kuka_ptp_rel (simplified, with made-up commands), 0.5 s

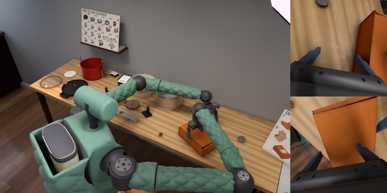R joints 89 45 -87 115 92 -93 -17, 685 -139 97, -4 1 -100, 100 -5 -4, 109. L joints 85 20 -88 78 107 -67 -38, 878 -115 49, -10 -50 -86, -100 4 9, 110. Torso joints 596. Base. Camera -215 -872 1289, 45 65 -62, 81 -58 -2

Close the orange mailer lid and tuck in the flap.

R: PTP_REL {A1 0.67, A2 0.07, A3 -0.42, A4 -0.06, A5 0.58, A6 -0.12, A7 -0.06}
R: GRIP(108.5)
L: PTP_REL {A1 6.25, A2 6.95, A3 -1.11, A4 7.20, A5 -3.50, A6 -3.99, A7 1.82}
SET_torso({t1 -1.2})
